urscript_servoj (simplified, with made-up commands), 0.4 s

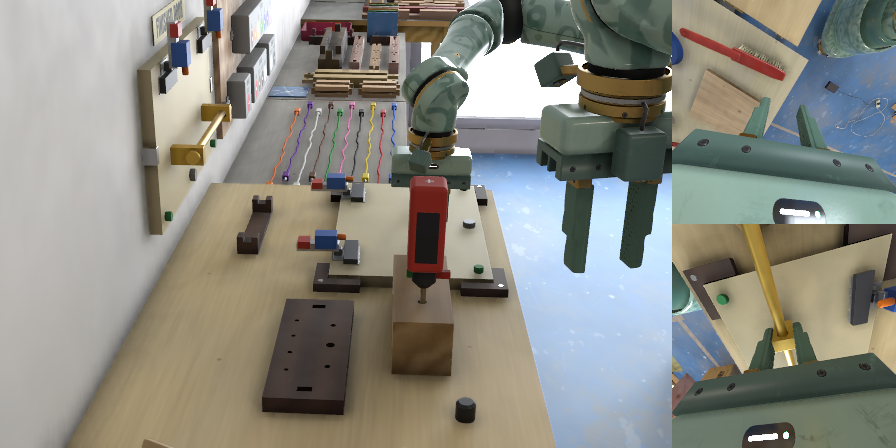R joints 107 53 -107 115 -119 93 -46, 454 -239 57, 1 0 -100, 99 -17 1, 25. L joints 138 63 -105 106 -116 132 -90, 436 341 279, 0 0 -100, -100 -9 0, 38. Torso joints 270. Base. Camera 731 1016 593, -11 -92 -38, -99 11 0
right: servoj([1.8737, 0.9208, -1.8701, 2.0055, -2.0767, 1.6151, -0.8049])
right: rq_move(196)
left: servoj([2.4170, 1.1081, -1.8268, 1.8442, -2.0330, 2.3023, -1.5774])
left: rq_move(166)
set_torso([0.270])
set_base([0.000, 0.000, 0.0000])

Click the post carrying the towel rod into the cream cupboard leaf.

right: servoj([1.8447, 0.9171, -1.8825, 2.0004, -2.0928, 1.5878, -0.7900])
right: rq_move(215)
left: servoj([2.4212, 1.0997, -1.8275, 1.8338, -2.0330, 2.3074, -1.5827])
set_torso([0.268])
set_base([0.000, 0.000, 0.0001])
